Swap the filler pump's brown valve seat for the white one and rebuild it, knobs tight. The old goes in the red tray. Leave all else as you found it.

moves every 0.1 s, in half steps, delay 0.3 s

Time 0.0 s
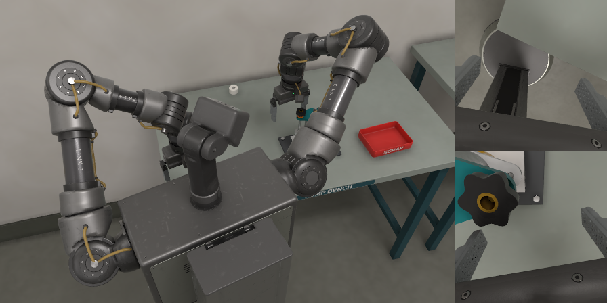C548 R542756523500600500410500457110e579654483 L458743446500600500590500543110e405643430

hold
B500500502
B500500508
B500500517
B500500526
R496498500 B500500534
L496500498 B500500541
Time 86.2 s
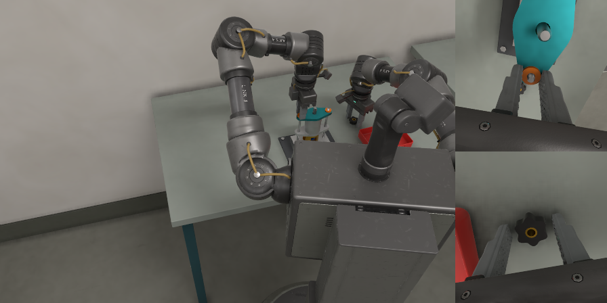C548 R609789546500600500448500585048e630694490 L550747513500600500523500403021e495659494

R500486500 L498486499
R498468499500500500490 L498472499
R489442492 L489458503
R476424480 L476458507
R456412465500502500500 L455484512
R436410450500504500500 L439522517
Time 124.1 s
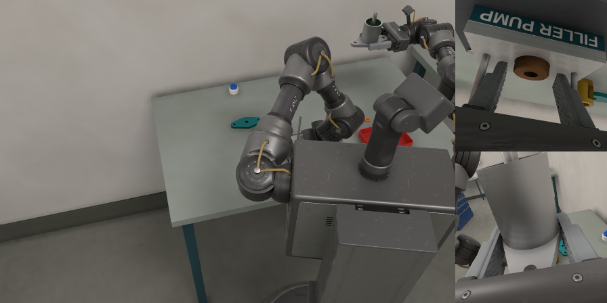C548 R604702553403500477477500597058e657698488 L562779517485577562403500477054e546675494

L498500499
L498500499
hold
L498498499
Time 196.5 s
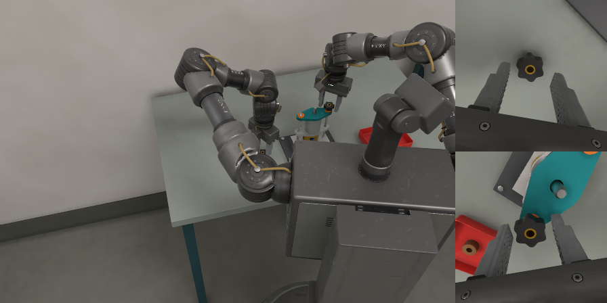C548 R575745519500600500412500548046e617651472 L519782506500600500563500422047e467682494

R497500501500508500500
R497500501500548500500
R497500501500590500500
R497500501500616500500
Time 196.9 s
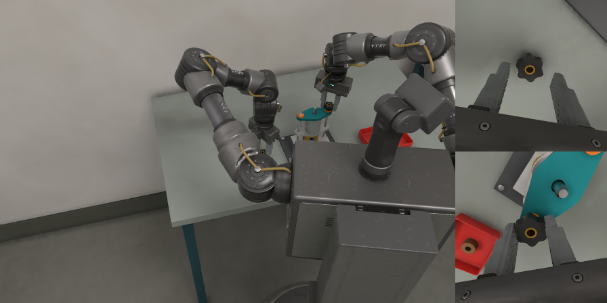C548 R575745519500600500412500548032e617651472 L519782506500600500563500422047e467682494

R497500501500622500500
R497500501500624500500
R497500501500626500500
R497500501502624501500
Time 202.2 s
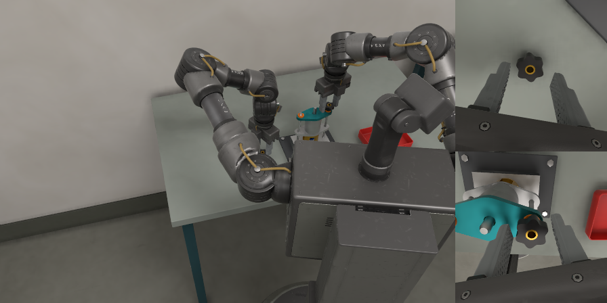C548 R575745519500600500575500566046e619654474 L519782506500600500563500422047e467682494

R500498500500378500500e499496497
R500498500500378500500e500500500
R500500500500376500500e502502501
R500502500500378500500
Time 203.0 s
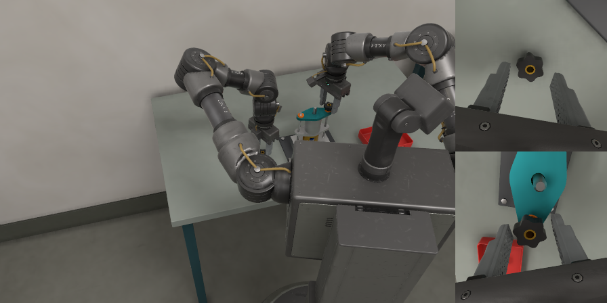C548 R575745519500600500426500567046e618653473 L519782506500600500563500422047e467682494

hold
hold
R499500502500508500500
R499500502500548500500
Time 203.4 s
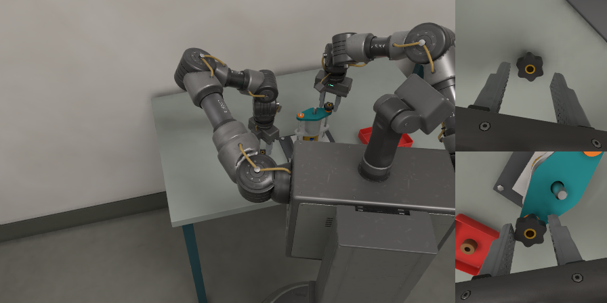C548 R575745519500600500412500548033e617652473 L519782506500600500563500422047e467682494

R499500502500590500500
R499502502500616500500
R499502502500622500500
R499502502500624500500
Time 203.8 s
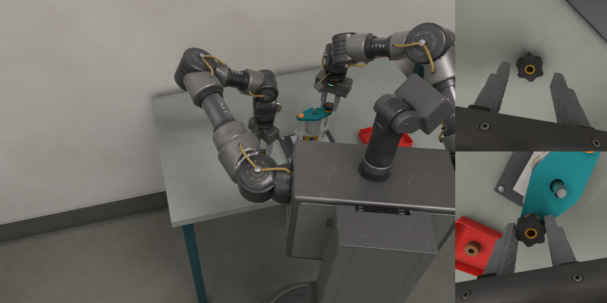C548 R575745519500600500424500564032e618653474 L519782506500600500563500422047e467682494

R499502502500626500500
R499502502500626500500
R499502502500624500500
R499502502500624500500e508520511
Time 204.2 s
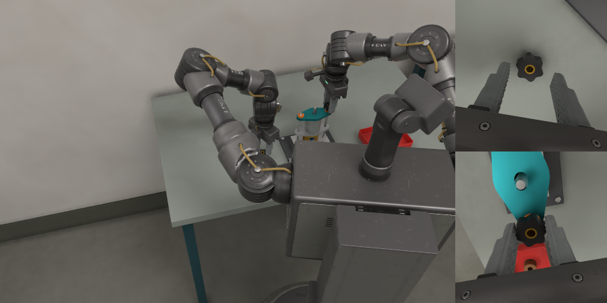C548 R575745519500600500485500599032e620657477 L519782506500600500563500422047e467682494

R499502502500624500500e502510505
R499502502500624500500e500500500
R499502502500624500500e500502500
R499502502500624500500e500500500
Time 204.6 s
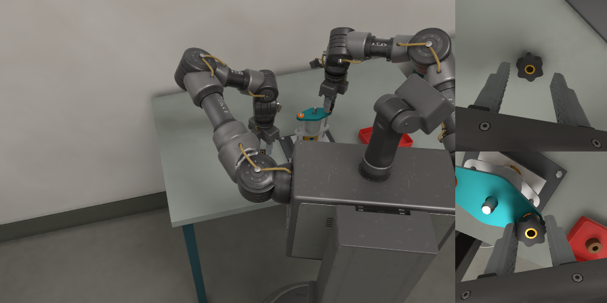C548 R575745519500600500565500576032e622662480 L519782506500600500563500422047e467682494

R499502502500624500500e500500500
R499502502500624500500e499502502
R499502502500624500500e499504502
R499502502500624500500e500502500
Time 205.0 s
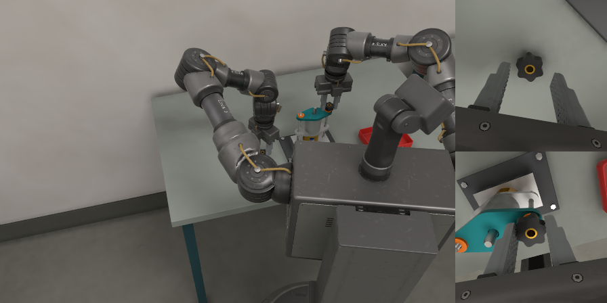C548 R575745519500600500600500491032e622662480 L519782506500600500563500422047e467682494

R499502502500622500500e499502502
R499502502500624500500e499504502
R499502502500624500500e497502501
R499502502500624500500e498500499
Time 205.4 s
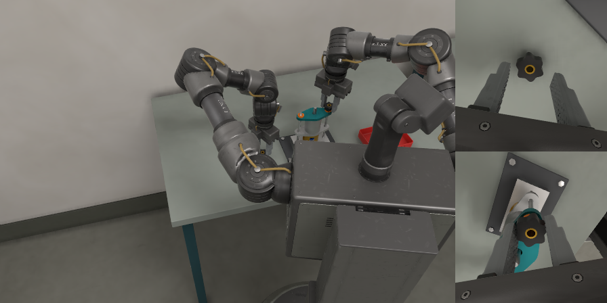C548 R575745519500600500568500427032e623662480 L519782506500600500563500422047e467682494

R499502502500624500500e499502502
R499502502500624500500e499502502
R499502502500624500500e498498499
R499502502500624500500
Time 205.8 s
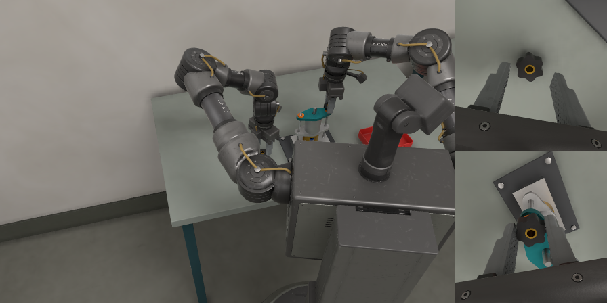C548 R575745519500600500480500402032e623663480 L519782506500600500563500422047e467682494

R499502502500616500500e499504502
R499502502500576500500
R499502502500532500500
hold
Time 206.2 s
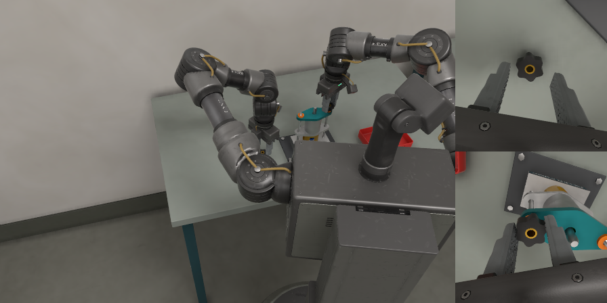C548 R575745519500600500413500450032e623663480 L519782506500600500563500422047e467682494

hold
R499502502500502500514 L499514502
L499526502
L499536502
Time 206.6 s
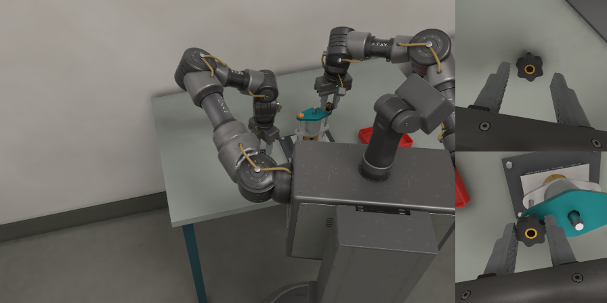C548 R575745519500600500404500471032e623663480 L519782506500600500563500422047e467682494

R500500500500492500500 L498532504
R501498498500456500500e498484492 L500520500
R501498498500416500500 L500506500502500501475
R500498500500392500500 L501500498
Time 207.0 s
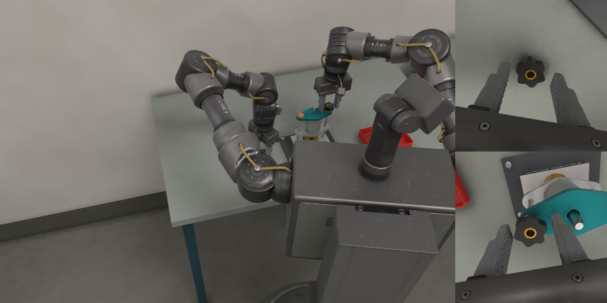C548 R575746519500600500404500472046e622663480 L519786506500600500563500422047e467686495

R500500500500388500500 L499500497500500500500
R500500500500386500500e490472481 L500500500
R500500500500386500500
R501498498500388500500 L500500500
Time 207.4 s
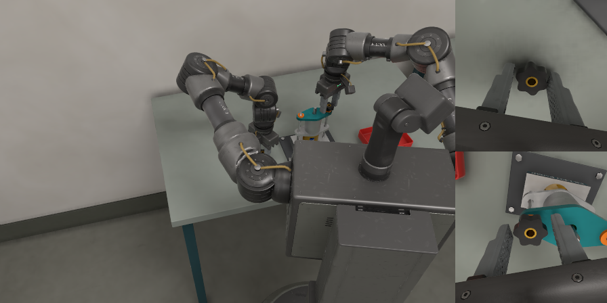C548 R575745519500600500427500431046e621660479 L518789506500600501563501422033e468687496

R501498498500388500500e497490494 L500498500
R500500500500388500500e501498498 L500486500
R500500500500386500500e504502502 L500472500
R500500500500386500500e502500501 L501462498
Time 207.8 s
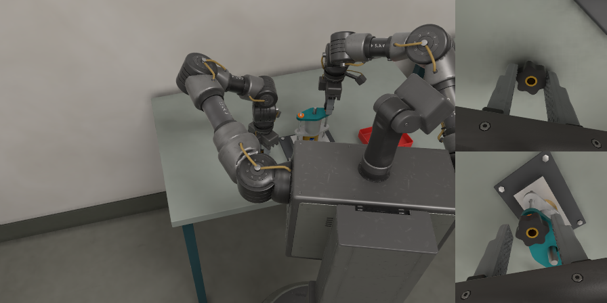C548 R575745519500600500498500400046e619655475 L518789506500600500563500422031e468688496

R500500500500386500500e500500500 L501462498
R500500500500388500500e501498498 L500476500
R500500500500388500500e503500499
R500498500500386500500e503500499 L500500500
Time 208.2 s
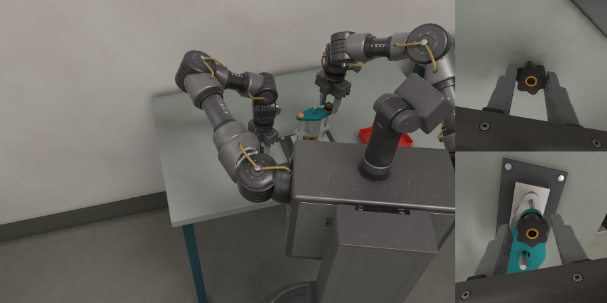C548 R575745519500600500569500428046e619655475 L518785506500600500563500422031e467684495

R500500500500394500500
R500498500500430500500
R501500498500472500478
hold
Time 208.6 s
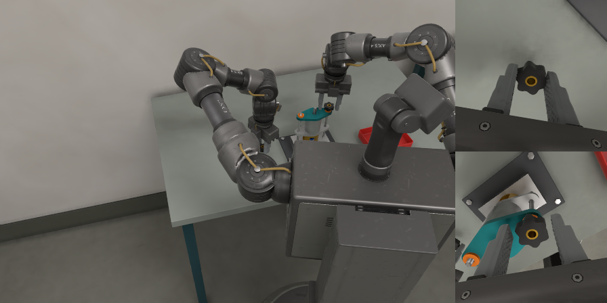C548 R575745519500600500600500507046e619655475 L518782506500600500563500422031e467682494

hold
R500500500
hold
hold
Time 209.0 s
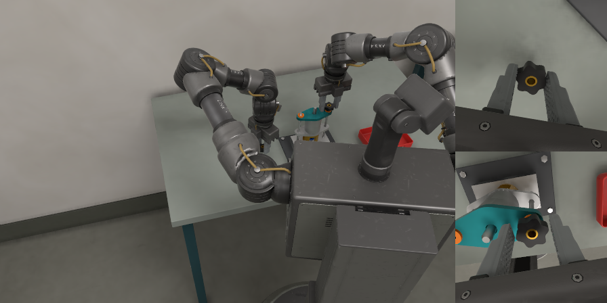C548 R575745519500600500596500528032e618654474 L518782506500600500563500422031e467682494

R500500500500508500500
R500500500500548500500
R500500500500594500500
R498500499500620500500
R498500499500628500500
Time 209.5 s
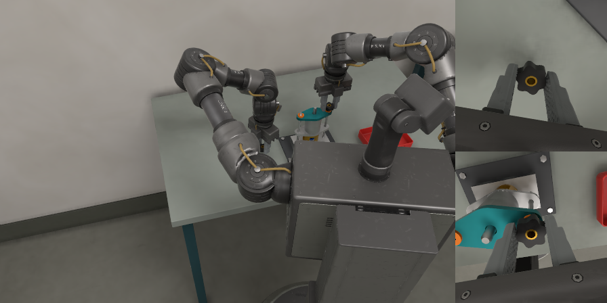C548 R575745519500600500599500517032e619655475 L518782506500600500563500422031e467682494

R497500501502628501500
R497500501502632501500
R497500501499632502500e508520511
R497500501499632502500e503506504
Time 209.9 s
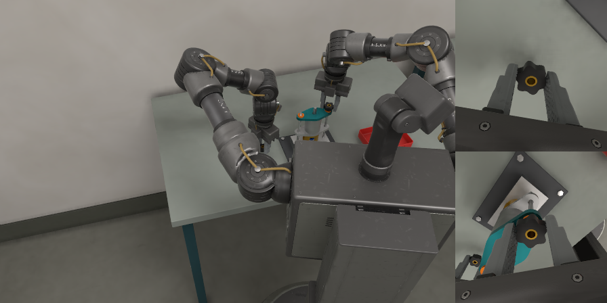C548 R575745519501600500580500439035e621660478 L519782506500600500563500422031e467682494

R499500502500630500500e504504502
R499500502500630500500e501504503
R499500502500628500500e503500499
R502500501500630500500e502500501
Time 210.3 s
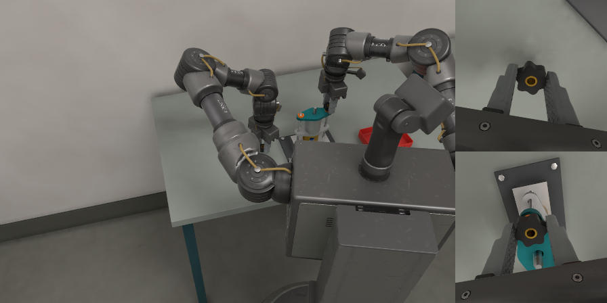C548 R575745519500600500514500401035e622662480 L519782506500600500563500422031e467682494

R502500501500630500500e501504503
R500500500500620500500e503506504
R500500500500580500500
R501500498500536500500
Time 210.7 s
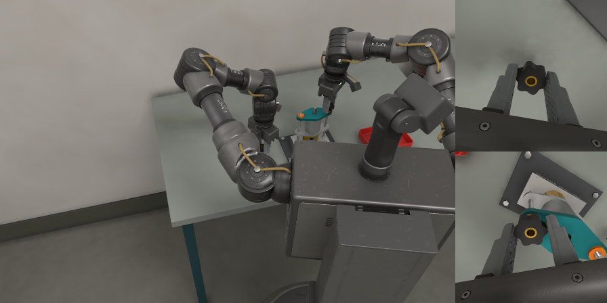C548 R575745519500600500425500433035e622663480 L518782506500600500563500422031e467682494

hold
hold
R499500497500456500500 L501508498
R499500497500410500500e492478486 L501516498
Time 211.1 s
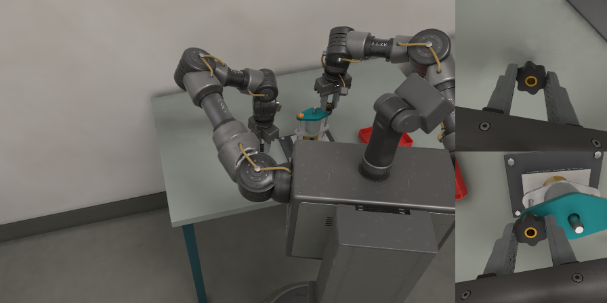C548 R575745519500600500407500462032e623664481 L518782506500600500563500422031e467682494

R500500500500382500500 L500524500
R500500500500378500500 L499528502
R500500500500378500500 L499526502
R500500500500378500500e484468480 L500524500
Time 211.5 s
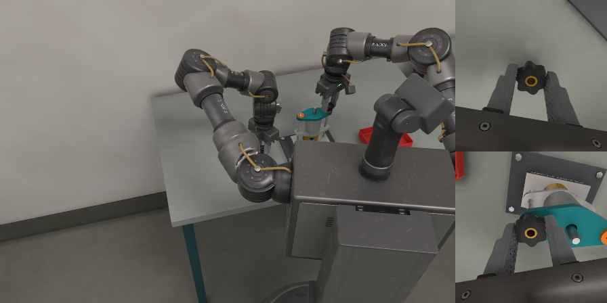C548 R575745519500600500428500431032e622662480 L519784506500600500563500422031e467683494

R502500501501378498500
R502500501501380498500e491486491 L500506500500500500516
R501500503501382498500e498500499
R501500503500382500500e499502502
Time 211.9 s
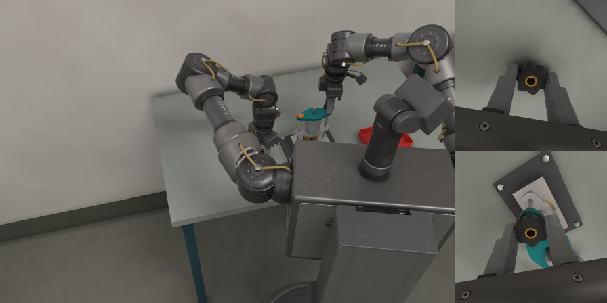C548 R575745519499600500504500400032e620656476 L518789506500600500563500422031e467687495

R501500503500382500500e496500498
R501500503500380500500e496498498 L500498500
R501500503500380500500e500500500 L502486501
R498500504502378501500e500500500 L500466500500502500490
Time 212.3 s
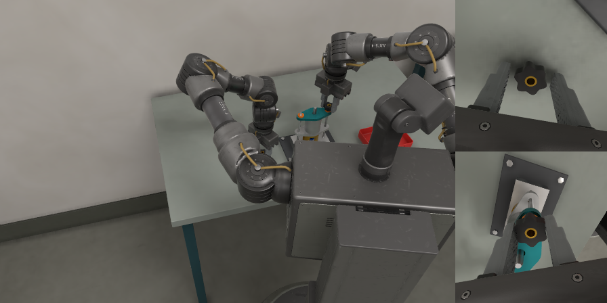C548 R575745519500600500576500435032e619655475 L518789506500600500563500423047e467688496

R498500504502380501500e500502500 L492436498500508500500e485450481
R498500504502380501500e500502500 L478408495500514500500e471432466
R498500504502380501500e500500500 L464386494500524500500e456420451
R498500504500382500500e502500501 L456380490500530500500e450424441
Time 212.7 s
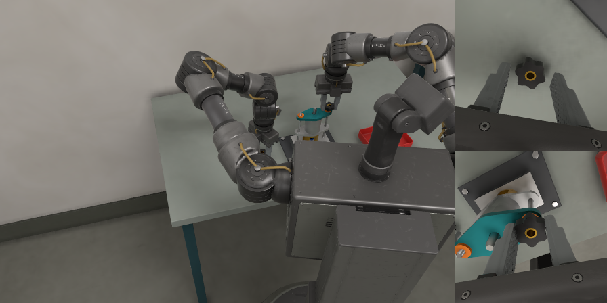C548 R575745519500600500599500513032e619654475 L518785506500600500562500422047e467686495

R498500504500378500500e502500501 L449374488500536500500e448426433
R496500503500380500500e502502501 L449378486499536502500e451434430
R496500503500378500500e500500500 L452384488499534502500e460438431
R496500503499380502500e499498497 L457400491497530501500e474436434
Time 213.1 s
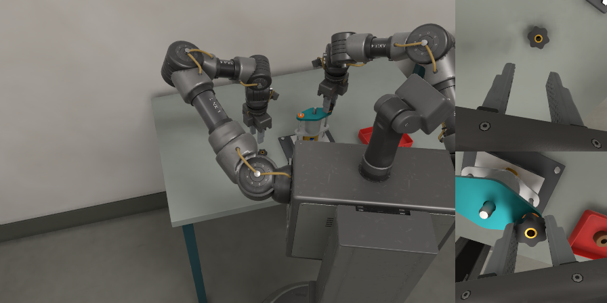C548 R575745519500600500558500581032e619654475 L511762504500600501548501412037e459671486

R496500503499380502500e498500499 L469426495497522501500e487448448
R497500501500380500500e500500500 L480452496499514502500e495468468
R497500501500380500500 L491478500
R497500501500388500500 L497492501500502500500
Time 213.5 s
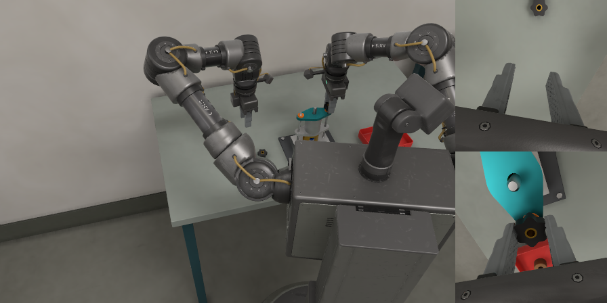C548 R575745519500600500478500598032e619654475 L502740502500600500527500404037e451658472

R497500501500428500500
R497500501500468500500
hold
hold
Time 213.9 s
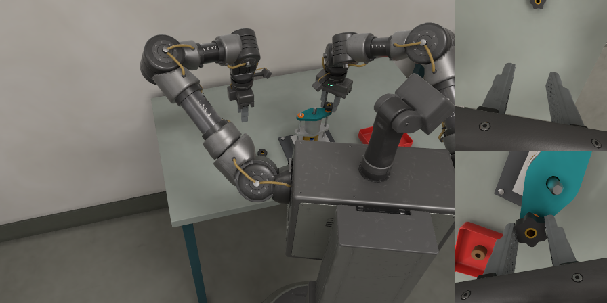C548 R575745519500600500414500551032e618652473 L501735501500600500523500403037e450654467

hold
R498500499500502500514
hold
hold
L498500499
